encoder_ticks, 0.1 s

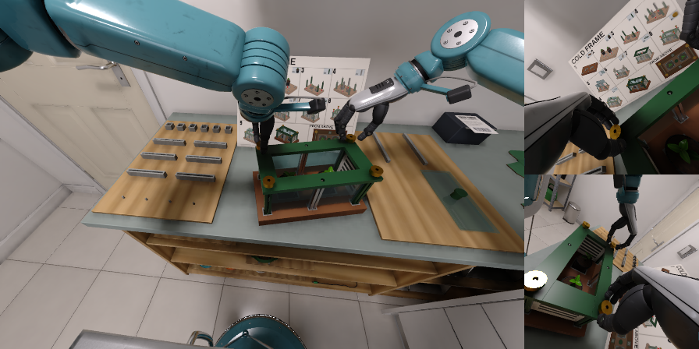R joints 110 41 -88 72 123 -75 -54, 589 -190 982, 0 0 -100, 11 99 0, 28, tips 15 26 124, 24 69 125, 7 69 125. L joints 135 15 -112 106 80 -77 105, 534 43 979, 0 -1 -100, -97 -26 1, 27, tips 15 -26 124, 24 -67 125, 6 -69 125. Torso joints 206. Base. Head 6 49. Camera 190 8 1256, 66 7 -75, 10 -100 0
3301,2511,1047,2870,3443,1190,1438,28,15,26,124,24,69,125,7,69,125,3581,2218,774,3250,2961,1166,3248,27,15,-26,124,24,-67,125,6,-69,125,206,0,0,2048,2113,2603

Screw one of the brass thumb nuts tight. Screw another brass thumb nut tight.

3278,2384,1084,2648,3480,971,1128,22,15,28,124,24,65,125,7,64,125,3571,2115,766,3133,3059,1024,3449,19,15,-30,124,24,-63,125,6,-65,125,206,0,0,2048,2114,2601
